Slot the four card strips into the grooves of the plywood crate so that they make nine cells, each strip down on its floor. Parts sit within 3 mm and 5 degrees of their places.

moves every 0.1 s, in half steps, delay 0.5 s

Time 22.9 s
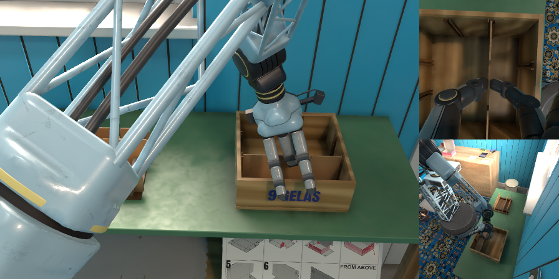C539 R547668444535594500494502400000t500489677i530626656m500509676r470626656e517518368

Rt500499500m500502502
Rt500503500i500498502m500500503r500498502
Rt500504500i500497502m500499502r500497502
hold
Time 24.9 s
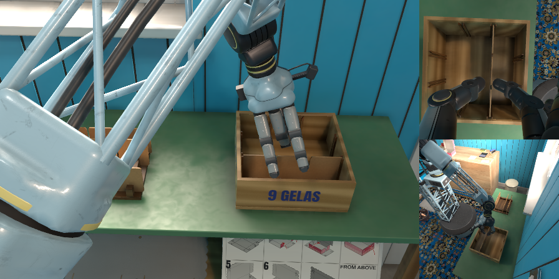C539 R539652446535594500494502400012t500481676i530620661m500517678r470619662e513508364

R392502527e452502530
R394502527498500500500i500500501e452504530
R394502527e450506530
R394502527e448506530
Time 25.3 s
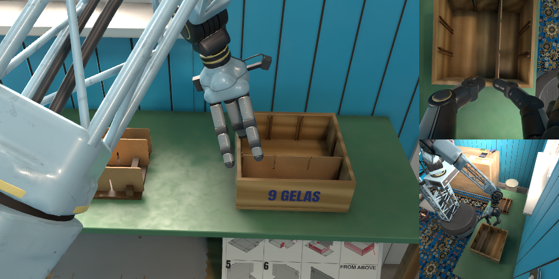C539 R516651452535594500494502400012t500481676i530618662m500517678r470622660e503506370

R394502525e448510530
R394502527500498500500e448512530
R394502527i500500499e446514530
R392502527e444516530
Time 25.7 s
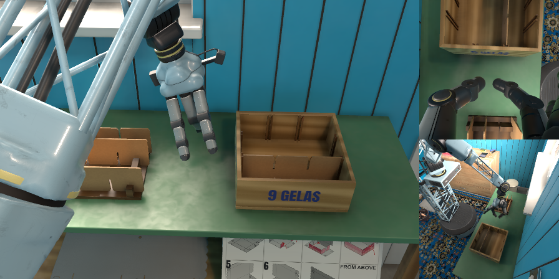C539 R490651458535594499494501400012t500481676i530619662m500517678r470622660e490508379

R394502527498500500500i500501499e444520530
R396504525e444520528
R404502525e446518524
R420502519e456516518
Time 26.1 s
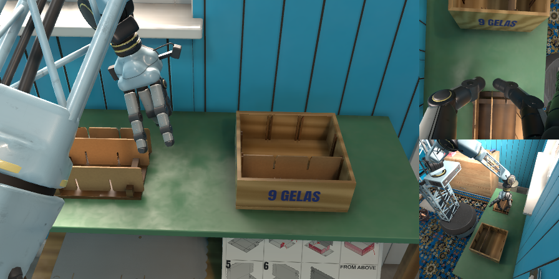C539 R471651463535594499495501400012t500481676i530618662m500517678r470622660e482510384

R440502514
R464502508
R480502506
R490502502
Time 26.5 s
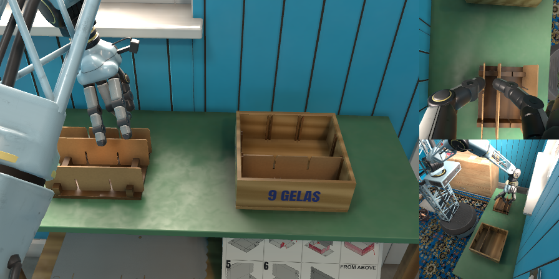C539 R448651469535594498495500400012t500481676i530619661m500517678r470622660e470515391

hold
R498502500
hold
hold
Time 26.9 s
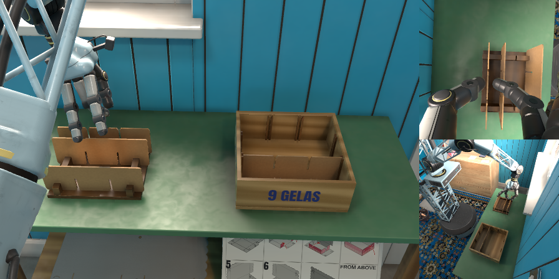C539 R437651472535594498495500400012t500481676i530619662m500517678r470622660e462519395

hold
R496518502500498500500
R490534502
R488550502
R488556502
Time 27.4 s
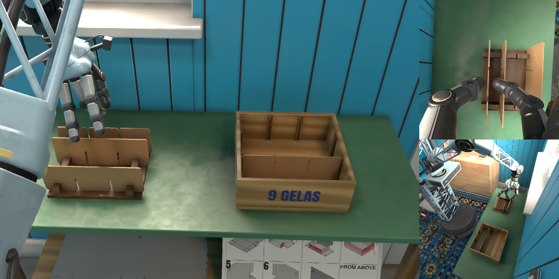C539 R436651472535594498495500400012t500481676i530619662m500517678r470622660e461519395

R492552502
R496542502
R498532500502498500500
R498526500
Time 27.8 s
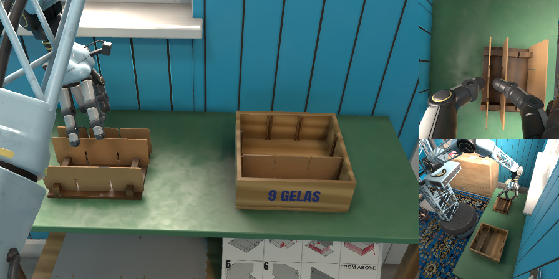C539 R434656472535594498496500400012t500481676i530619662m500517678r470622660e460521396

hold
R500506498
hold
hold
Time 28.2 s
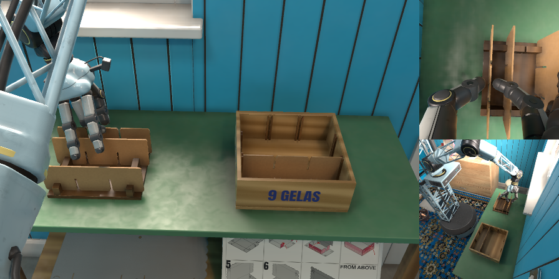C539 R433666473535594498496500400012t500481676i530619662m500517678r470622660e457529400

Rt500508499m500488496
hold
Rm500489496
Rt500505499m500493498
